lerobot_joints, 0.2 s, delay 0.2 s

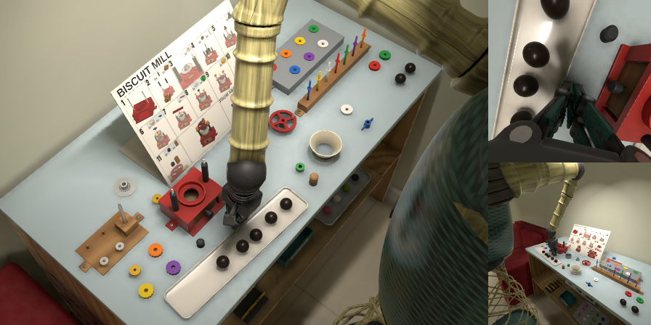R joints 111 -2 27 118 64 29 42, 558 4 819, 11 0 -99, 99 -8 11, 4. Torso joints 792. Base. Camera 146 552 2062, 33 -46 -83, -81 -58 0
{"j1.pos": 110.6, "j2.pos": -1.9, "j3.pos": 27.0, "j4.pos": 118.4, "j5.pos": 64.4, "j6.pos": 29.2, "j7.pos": 41.7, "grip.pos": 4, "t1.pos": 792.0, "forward.pos": 0.0, "left.pos": 0.0, "turn_left.pos": 0.0}

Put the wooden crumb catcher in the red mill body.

{"j1.pos": 114.8, "j2.pos": -3.3, "j3.pos": 26.3, "j4.pos": 119.3, "j5.pos": 72.2, "j6.pos": 25.2, "j7.pos": 36.2, "grip.pos": 7, "t1.pos": 792.1, "forward.pos": 0.0, "left.pos": -0.1, "turn_left.pos": 0.0}
